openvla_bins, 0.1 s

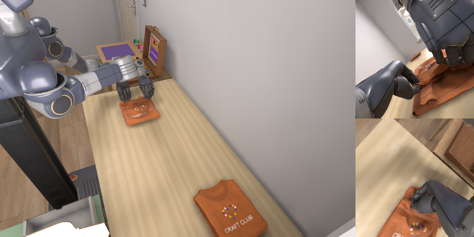R -328 -105 1247, 20 97 15, -33 -8 94, 0, tips 14 38 126, 21 52 126, 4 55 126, -13 49 122, -28 51 110. L -198 -134 1296, 19 97 15, -34 -8 94, 1, tips 15 -34 124, 21 -50 125, 4 -50 126, -13 -49 122, -28 -51 109. Base. Camera 828, 4 -74 -68

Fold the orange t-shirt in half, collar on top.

128 128 128 128 128 128 72 128 121 129 129 133 128 128 130 129 128 134 127 129 130 127 128 128 128 128 128 128 72 128 133 128 127 123 128 128 124 128 129 122 127 129 125 128 128 128 128
